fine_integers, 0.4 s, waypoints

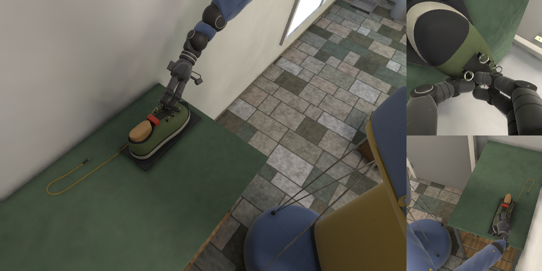R 709 -340 98, 40 78 -49, -30 62 73, 0, tips 0 -11 159, 15 8 160, -15 8 160. Base. Camera 585 218 792, -2 -54 -84, -100 -4 5
70852,-33991,9770,-1298,23432,11847,0,0,-1053,15909,1517,793,16022,-1517,797,16004,0,0,0

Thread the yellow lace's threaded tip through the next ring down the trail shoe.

70824,-33960,9777,-1222,23425,11792,0,0,-353,15308,1517,266,15604,-1517,230,15615,-4,-2,-4
